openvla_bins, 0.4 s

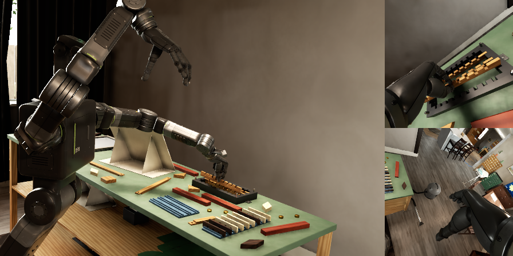R -73 -136 1208, -8 98 19, 98 10 -14, 96, tips 15 -12 123, 21 106 124, 4 106 125, -13 107 122, -28 104 102. L 135 247 2126, -4 96 27, -71 16 -69, 0, tips 15 -39 124, 16 -55 126, 7 -44 69, -10 -41 61, -21 -40 55. Base. Camera 1572, 7 -98 -19

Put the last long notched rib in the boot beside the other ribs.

128 128 128 128 128 128 255 128 128 128 128 128 128 128 128 128 128 128 128 128 128 128 127 131 128 129 129 130 0 128 128 128 128 128 128 128 128 128 128 128 128 128 128 128 128 128 128
